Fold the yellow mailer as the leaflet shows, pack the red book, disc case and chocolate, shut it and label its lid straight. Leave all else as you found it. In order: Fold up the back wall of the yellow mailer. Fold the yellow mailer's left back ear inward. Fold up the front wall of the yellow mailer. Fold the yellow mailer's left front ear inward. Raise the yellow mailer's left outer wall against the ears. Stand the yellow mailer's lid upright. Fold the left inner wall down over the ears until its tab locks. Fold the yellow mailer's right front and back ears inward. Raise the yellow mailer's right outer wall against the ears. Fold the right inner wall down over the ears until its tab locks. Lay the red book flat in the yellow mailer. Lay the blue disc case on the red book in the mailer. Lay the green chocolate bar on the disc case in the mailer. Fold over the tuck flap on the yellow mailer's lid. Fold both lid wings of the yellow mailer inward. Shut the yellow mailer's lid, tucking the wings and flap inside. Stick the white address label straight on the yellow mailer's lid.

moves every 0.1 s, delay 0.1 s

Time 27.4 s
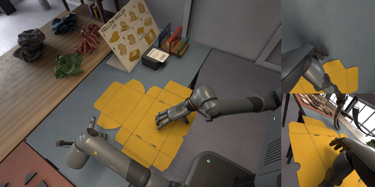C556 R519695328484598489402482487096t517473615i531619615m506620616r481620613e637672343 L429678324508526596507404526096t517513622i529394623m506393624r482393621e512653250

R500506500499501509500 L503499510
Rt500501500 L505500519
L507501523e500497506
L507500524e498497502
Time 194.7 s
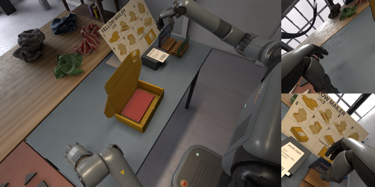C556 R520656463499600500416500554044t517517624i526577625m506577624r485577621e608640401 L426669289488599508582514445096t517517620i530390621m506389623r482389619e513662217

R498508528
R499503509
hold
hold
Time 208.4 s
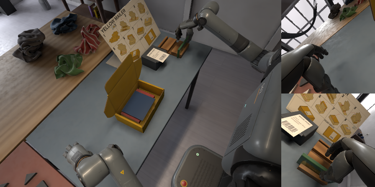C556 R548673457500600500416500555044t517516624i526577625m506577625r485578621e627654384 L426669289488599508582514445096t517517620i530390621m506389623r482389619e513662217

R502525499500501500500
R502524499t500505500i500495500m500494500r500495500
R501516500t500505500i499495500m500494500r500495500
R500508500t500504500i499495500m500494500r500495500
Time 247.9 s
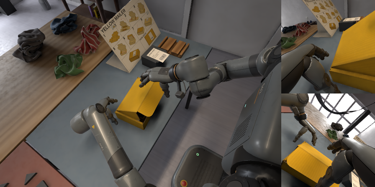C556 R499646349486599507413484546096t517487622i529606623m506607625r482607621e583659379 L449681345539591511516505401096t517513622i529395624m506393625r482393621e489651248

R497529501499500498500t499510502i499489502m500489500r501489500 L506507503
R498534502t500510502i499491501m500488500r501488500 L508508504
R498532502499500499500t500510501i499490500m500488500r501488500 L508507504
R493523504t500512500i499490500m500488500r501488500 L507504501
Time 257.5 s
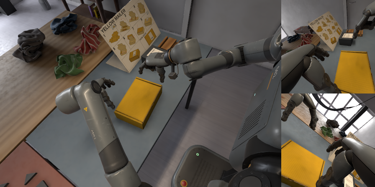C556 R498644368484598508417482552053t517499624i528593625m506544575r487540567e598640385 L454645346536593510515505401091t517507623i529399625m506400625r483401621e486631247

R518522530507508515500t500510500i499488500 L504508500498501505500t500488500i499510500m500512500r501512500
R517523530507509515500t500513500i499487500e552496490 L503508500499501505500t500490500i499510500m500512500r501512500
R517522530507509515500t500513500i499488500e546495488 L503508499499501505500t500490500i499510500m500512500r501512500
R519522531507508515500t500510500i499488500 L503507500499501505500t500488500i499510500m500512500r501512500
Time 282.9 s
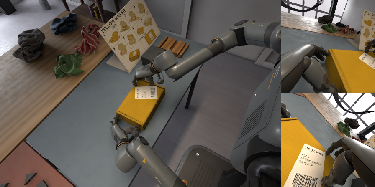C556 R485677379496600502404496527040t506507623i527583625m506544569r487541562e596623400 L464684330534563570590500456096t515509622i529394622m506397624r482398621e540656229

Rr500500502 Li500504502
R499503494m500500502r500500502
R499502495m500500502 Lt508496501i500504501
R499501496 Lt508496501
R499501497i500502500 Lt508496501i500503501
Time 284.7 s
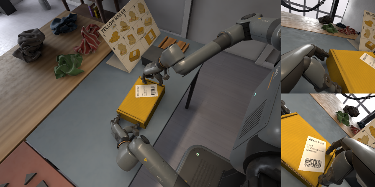C556 R499673379510600498408510539042t517507623i527586625m506544575r487541567e602619403 L465684331533562571590500457090t521505623i529398625m506397624r482398621e542656230

R500507499 Lt497503500
R499507500 L500500500
R500504498 Lt499501500
R501502494
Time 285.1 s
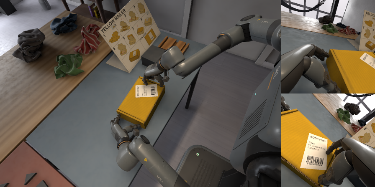C556 R499676379510599498409510540041t517507623i527586625m506544575r487541567e602620402 L465684331533562571590500457094t517508623i529398625m506397624r482398621e542656230

R502502492
R501502492
R501502492
R501502492
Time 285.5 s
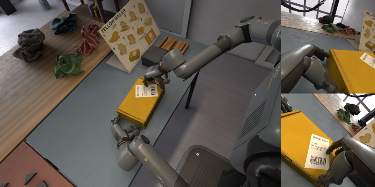C556 R500676376510599498409510540042t517507623i527586625m506544575r487541567e602621402 L465684331533562571590500457094t517509623i529398625m506397624r482398621e542656230

R501502492
R501502492
R501501495i500500501
hold
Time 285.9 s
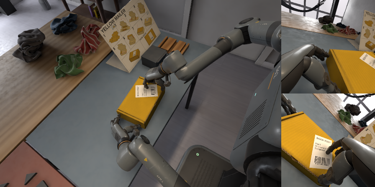C556 R500676373510599498409510540042t517507623i527586625m506544575r487541567e602622401 L465684331533562571590500457094t517509623i529398625m506397624r482398621e542656230

hold
hold
R500499506500498500500i500499500 L501500501
R499496513 L501500502e497499497
R496495521500499499500 L501500502e496499496
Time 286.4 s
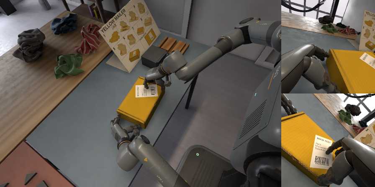C556 R500675373510599498408510539042t517506623i527586626m506544575r487541567e602622401 L465684331533562571590500457094t517509623i529398625m506397624r482398621e542656230

R493497525
R495501517
R498504506i500500499 Li500499500
R500505500
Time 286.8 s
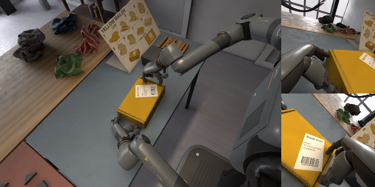C556 R498674382511599498408511538042t517506623i527586626m506544575r487541567e602619403 L465684332533562571591500457095t517509623i529398625m506397624r482398621e541656229

R501504499
R501503497i500501500
R501503494
R501503492
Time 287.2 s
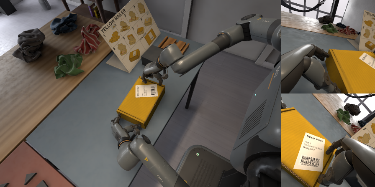C556 R498676382510599498408510538042t517507623i527586625m506544575r487541567e602619403 L465684332533562571591500457094t517509623i529398625m506397624r482398621e541656229

R501503492
R502503492i500500501
R502503491499499499500
R501503489
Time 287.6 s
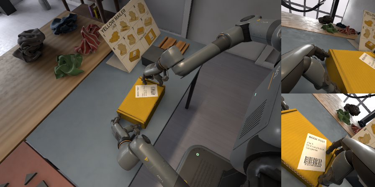C556 R498676380510600499408510539042t517507623i527587625m506544575r487541567e602620402 L465684332533562571591500458094t517509623i529398625m506397624r482398621e541656229

R501504489i500498500
R500504490
Lt502499501i500498499
Ri500498500 Lt503498501
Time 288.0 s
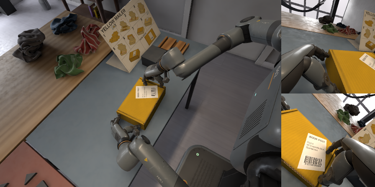C556 R499676378510600499409509540042t517506623i527587625m506544575r487541567e602621402 L465684331533563571591500458095t515510623i529399625m506397624r482398621e541656229

Ri500498500
Ri500498500 Li500496498
R500503491 Lt504497501
R500503489 Li501495497
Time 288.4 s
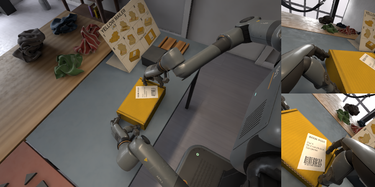C556 R499676378510600499409509540042t517506623i527587625m506544575r487541567e602621401 L465684331533563571591500458095t515510623i528400625m506397624r482398621e541656229

R500503487i500497500 Li501495497
R499503486 Lt503496501i500498499m500501500
R499503486 Lt502489503i500502500m500503500
R499503486
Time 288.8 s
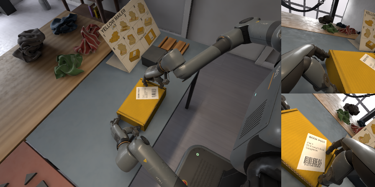C556 R499676376510599500409509541042t517506623i527586625m506544575r487541567e601622401 L464684330533563570590500457096t514512622i528401626m506398624r482398621e540655228

Lt503490503m500501500
R498503488497496500500 Lt504493503i500499500
Lt505489503i500501500
Lt505484504i500504501m500502501
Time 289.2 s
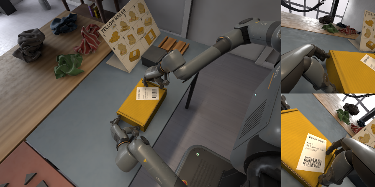C556 R499676376510600500409509541041t517506623i527584625m506544575r487541567e601622401 L464684330533563570590500457093t512511622i528402626m506400624r482398621e540655228

R498503490i500501500 Lt505489503i500502500m500501500
R498503495i500502500 Lt505493503i500501500m500500501
R498503499 L503501506t505485504i500506501m500501500
R498502504i500503501 L502501505t505472505i499514503m500505501
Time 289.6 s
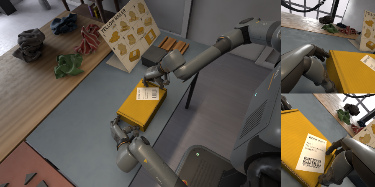C556 R499676376510600499409509540040t517507623i527583625m506544575r487541567e601622401 L464684330533563570590501457091t511508622i528400625m506400625r482398621e540655228

R499501507i501505501 L502501504t506467504i499516503m500507500
R500495505e500492505 L499496500t505483502i500509502m500503500
R501488501i501505500 L497489496t503503500i500499500m500498500
R504479497i500502499 L499472498t501515499i501493499m500495500
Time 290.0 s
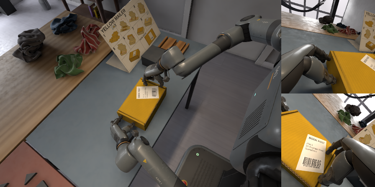C556 R499674378510599498408510538042t517507623i527587626m506544575r487541567e602620402 L464683330533562571590500457055t516481627i527412628m506406625r482398621e540656228

R507475494i500499499 L503460504t500526496i501487497m500492499
R506483496 L503471505
Ri500499500 L501490502i501493498
Lm500499500
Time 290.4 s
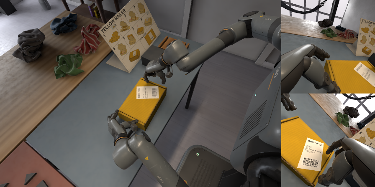C556 R501666376510599498408510538042t517506623i527586625m506544575r487541567e603617404 L465670331533563571590500457090t517506624i528401626m506398624r482398621e539656228

hold
hold
hold
R501499500 L501499500
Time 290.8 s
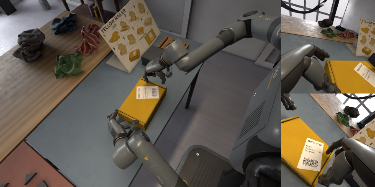C556 R501667377510599498408511537042t517506623i527586625m506544575r487541567e603617404 L464670331533562571590500457093t517509623i528400626m506397624r482398621e539656228

hold
hold
hold
Ri500501500 L501500500
Rt500495501i501505501
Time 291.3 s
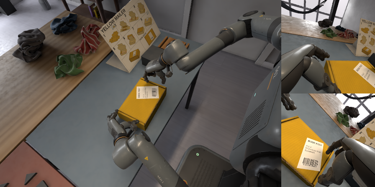C556 R501666377510599498408511537042t517506623i527586625m506544575r487541567e603616404 L465670331533562571590500457093t517509623i528400626m506398624r482398621e539656228

Rt500490501i501512501
Rt500484499i501513500
Ri501512498
Rt500491498i501507498
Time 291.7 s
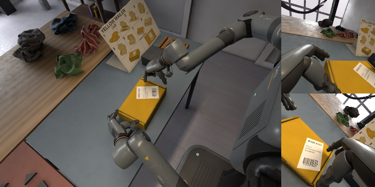C556 R501666377510599498408511537062t517494624i528600625m506544575r487541567e603616404 L465670331533562571590500457093t517509623i528400626m506398624r482398621e539656228

hold
hold
hold
hold
Lm500501500
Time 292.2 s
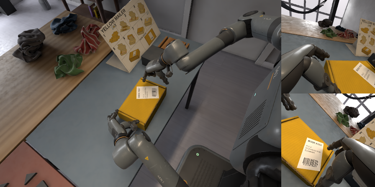C556 R501666377510599498408511537070t517488622i529605624m506544575r487541567e603617404 L465670331533562571590500457093t517509623i528400626m506398624r482398621e539656228

Lt500501500i500497499m500515499r501508501
Lt500503500i500496499m500539487r503535495
Lt500503499i500495498m500552465r504555473
Lt500503499m500541455r504551450
Li500497499m500520465r502527456
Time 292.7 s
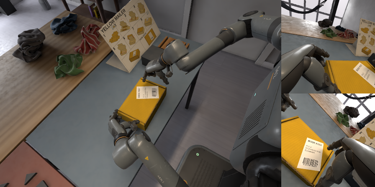C556 R501666377510599498408511537070t517487622i529605624m506544575r487541567e603617404 L465670331533562571590500457077t516511622i529397625m506437611r485433615e539656228

Lr500507475
Lm500501494r500502492
Lr500500495
hold
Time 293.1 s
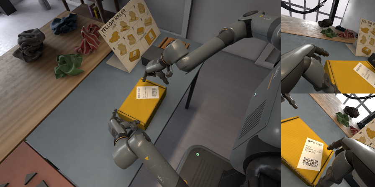C556 R501666377510599498408511537070t517487622i529605624m506544575r487541567e603617404 L465670331533562571590500457071t516513622i529394624m506456576r487460570e539656228

hold
hold
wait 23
R499504495500493502500t500508502i499493501 L504502507499499499500t501491502i500503501
R498508490500487504500t500514502i499488501 L509504514497499499500t500489502i499508502
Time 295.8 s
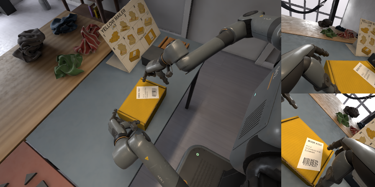C556 R501666377510599498408511537070t517487622i529605624m506544575r487541567e603617404 L465670331533562571590500457071t516513622i529394624m506456575r487460567e539656228

R498510489500485505500t500516498i498485499 L511505517496500499500i499511501e497501507
R497511489500484505500t500512495i499488494 L511505517497500499500t500494500i499512500e492500502
R497511488500484504500t500510489i499488487 L510506516497500499500t500496500i500503500e495501504
R497510489500485504500t500511486i499489486 L509505514497500499500t500496500i500504500e495501505
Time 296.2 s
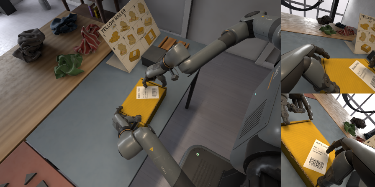C556 R500671372504600499401504516045t517505622i527588623m506544575r487541567e606617404 L469672338534565568591497458054t517501624i528406625m506456575r487460567e538656231

R498506494500491503500t500508496i500498500r500500499 L506506509498500499500t500497500i500504500r500500499e496500502
Rt501511497i500492499m500500498r500500497 L503507503t500489501i499513500m500500498r500500498e499499500
Rt500502497i500497497m500501500r500499500 L501507500t500499500i500501500m500501500r500499500
R500500499500500500500i500499493m500500501 L500508499i500497500m500500501r500500501
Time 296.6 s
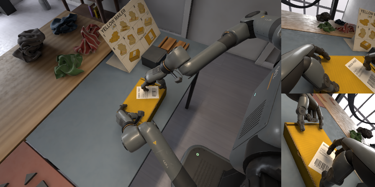C556 R499673369500600500400500502029t517516612i527579616m506544575r487541566e607617404 L472675342535567566591494458045t517496624i527413625m506456574r487460566e537656233

Ri500502496m500500501 L500508500m500500501r500500501
Ri500501499 L500508500t499503500
Lt498503499
R499500501 Li500497499
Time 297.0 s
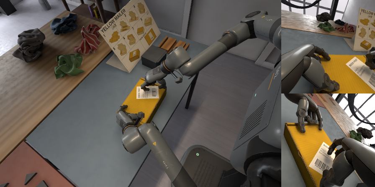C556 R499673369500600500400500502027t517516608i527577609m506544575r487540567e607617404 L471677342534566567591495458045t519496624i527412625m506456575r487460567e537656232

Lt497504499
Li500496500
Lt496503500
Lt496503500
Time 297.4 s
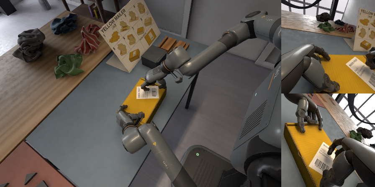C556 R499673369500600500400500502027t517516608i527576609m506544575r487540567e607617404 L471677342534566567591495458046t519497623i527412625m506456575r487460567e537656232

Lt495503500i500495500
hold
Lt495503499
Lt496502499i500497499
Lt498496500i500503500m500500499r500500499
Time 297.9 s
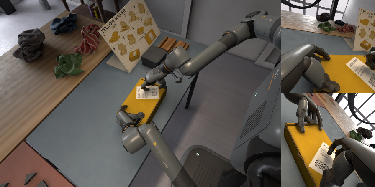C556 R499673369500600500400500502027t517516608i527576609m506544575r487540567e607617404 L471677342534566567591495458047t518497624i527411625m506456575r487460567e537656232

Lt499491500i500509500m500500497r500500497
R499501501 Li500508500
R498502502 Lt499494500i500506500m500500497r500500497
Lt498497500i500503500m500500497r500500497
Lt498499500i500502500m500500497r500500497
